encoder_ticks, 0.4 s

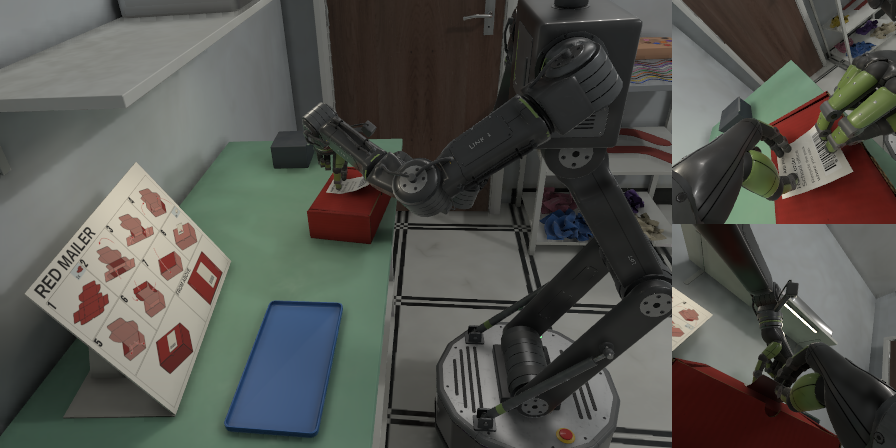R joints 9 11 -69 98 -94 -79 97, 426 -9 924, 93 -11 -35, 34 -12 93, 0, tips 14 42 123, 23 52 124, 6 53 124, -10 43 56, -22 42 51. L joints 55 13 -52 75 73 -77 -44, 507 -23 912, 1 0 -100, -2 100 0, 31, tips 15 -23 125, 23 -69 126, 7 -69 125, -10 -40 66, -22 -39 60. Torso joints 463. Base. Camera 308 1133 1517, 16 -83 -53, -99 -13 -8
2151,2174,1264,3160,978,1152,3151,0,14,42,123,23,52,124,6,53,124,-10,43,56,-22,42,51,2671,2192,1456,2900,2880,1177,1549,31,15,-23,125,23,-69,126,7,-69,125,-10,-40,66,-22,-39,60,463,0,0,2048

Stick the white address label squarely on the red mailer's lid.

2151,2174,1265,3160,979,1152,3151,0,17,64,114,21,42,119,5,43,119,-10,43,56,-21,41,52,2662,2192,1455,2892,2878,1185,1538,29,14,-25,124,23,-69,125,7,-69,125,-10,-40,67,-21,-39,59,463,0,0,2048
